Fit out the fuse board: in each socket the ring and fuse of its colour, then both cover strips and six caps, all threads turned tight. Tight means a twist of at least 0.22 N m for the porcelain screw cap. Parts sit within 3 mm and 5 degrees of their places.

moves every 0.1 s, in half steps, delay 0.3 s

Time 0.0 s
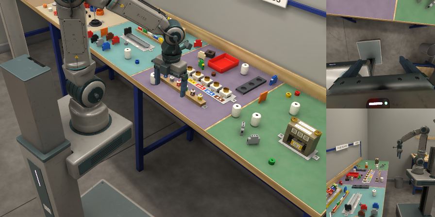C538 R511677510499600500578501437110e435578495

hold
B500500497
B499500491
B499500481
B498500470
B498500460
R501500498 B497500452
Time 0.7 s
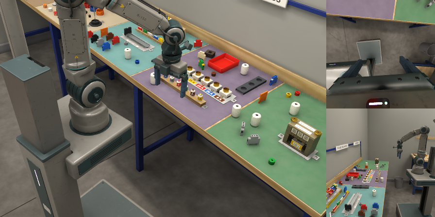C538 R511677507499600500576501435110e435578495

B497500446
B496500439
B496500433
B496500427
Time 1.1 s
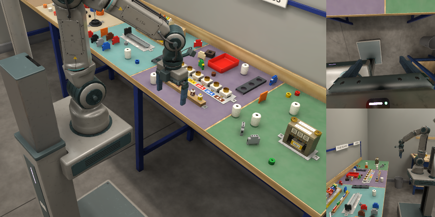C538 R511677493499600500565501424110e434578493

B496500423
B495500419
B495500417
B495500416
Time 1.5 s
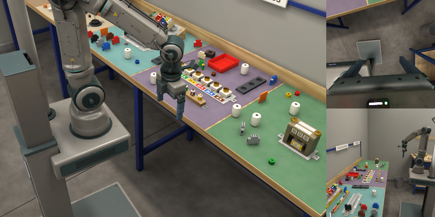C538 R509677475499600500550501413110e433578490

R500500500 B495500417
B495500418
B495500420
B495500424
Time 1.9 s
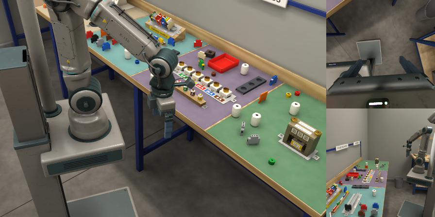C538 R500677451499600501524501403110e431578486

B495500429
B496500435
B497500442
B497500450
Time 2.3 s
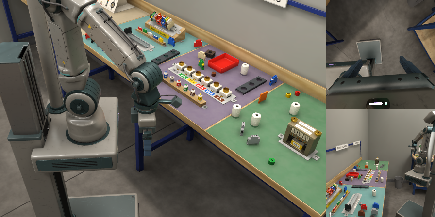C538 R487677435500600501502501400110e428578484

B497500458
B498500467
B498500476
R502500501 B499500486
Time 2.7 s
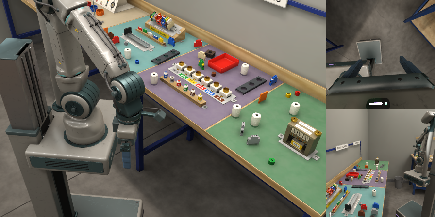C538 R478677425500600501488501401110e426578482

R501500502 B501500493
B509500490
B523500478
R502500499 B539499463
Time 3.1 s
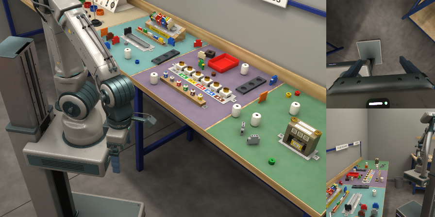C538 R475677423500600501484501401110e425578482

B551498451
B557497445
R499500498 B557497444
B553498449
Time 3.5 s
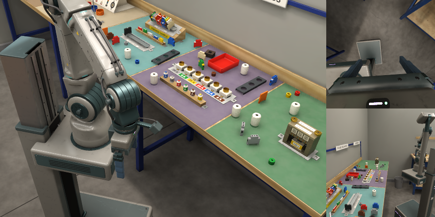C538 R484677413500600501472501404110e439578478

R498500499 B545498458
B533499469
B517500484
R498500501 B505500499
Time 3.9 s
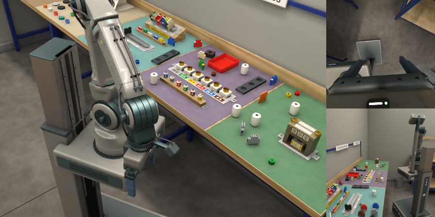C538 R494677399500600501459501409110e459578470

B501500510
B504500518
B509500527
R504500501 B512500535
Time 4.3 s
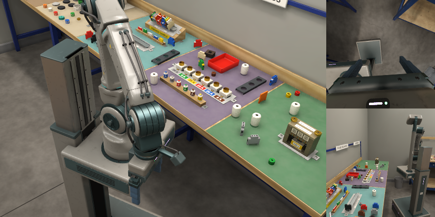C538 R496677398500600501459501409110e463578468

B515500544
B517501551
B519501559
B521501565
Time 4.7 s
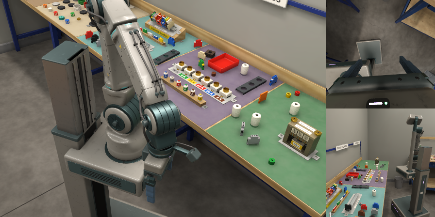C538 R510677401500600501469501405110e468578467

B523501570
B524502575
B525502580
B527502582
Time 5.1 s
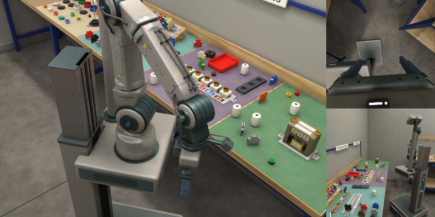C538 R532677409500600501487501401110e478578466

B528502583
R502500501 B528502585
B527503585
B527503584
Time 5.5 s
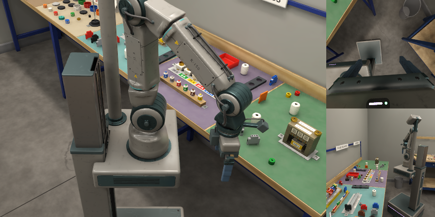C538 R554677423499600501509501400110e491578467

B527503581
B526502577
B525502573
B523502569
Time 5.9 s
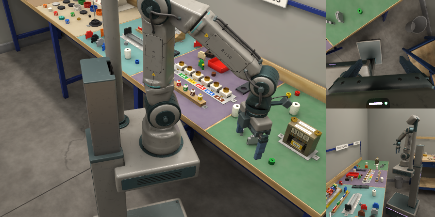C538 R576677445499600501533501406110e503578472

B521502564
B519502558
B517502550
B515501543
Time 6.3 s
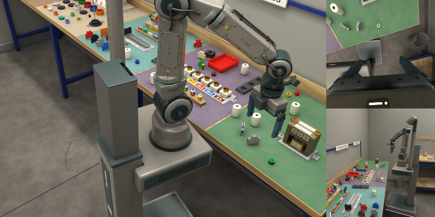C538 R590677470499600500554501416110e513578479

B512501535
R499500498 B509501528
B506501520
B503501511
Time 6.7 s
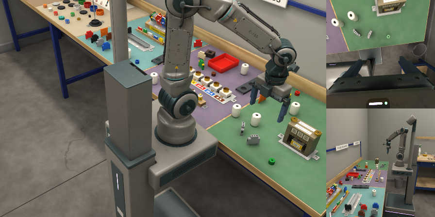C538 R596677484499600500564501423110e518578484

hold
hold
B500500500
R503500503
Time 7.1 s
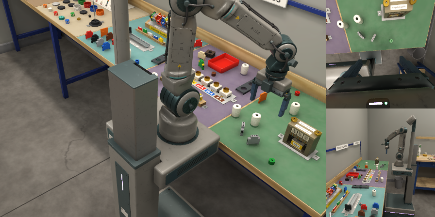C538 R596677487499600500566501425110e519578485

R513498512498504499500
R525494528496508499500
R537492546495512496500
R548492564495514496500
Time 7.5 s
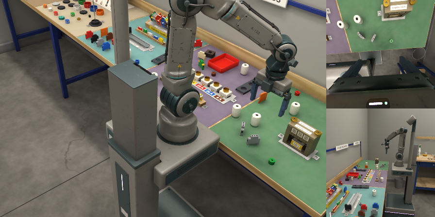C538 R597677488499600500565500424110e520578486

R555492584493518494500
R559496608493520494500
R558500633496522493500
R551506656498524491500
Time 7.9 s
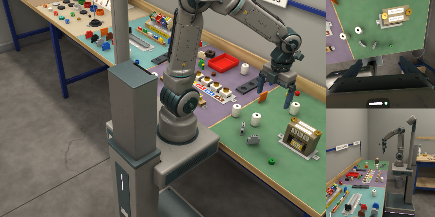C538 R609675504502600494555494417110e528578493

R537514677499526489500
R518522694503526490500
R497532707504526493500
R473540713507526496500
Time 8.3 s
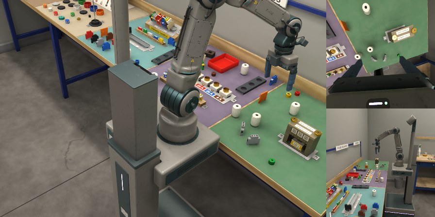C538 R618676533507599491541489409110e540581509

R448548712509526496500
R428552702511526499500e511548594
R412556687510526503500e506550587
R403556666509526505500e497550582
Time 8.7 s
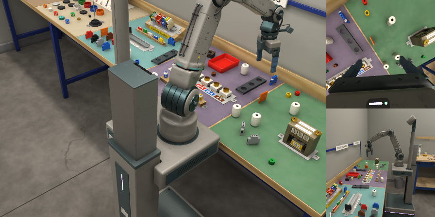C538 R613685578509599493522491403110e546590531

R396554645509524507500e489546574
R397550622509520507500e486544563
R408544597507516506500e486538550
R423536574505514505500e487532540
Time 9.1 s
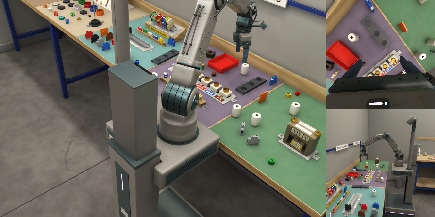C538 R593696614505600496503496400110e546600550

R442524552505512505500
R463514529
R484506512501502502500
hold
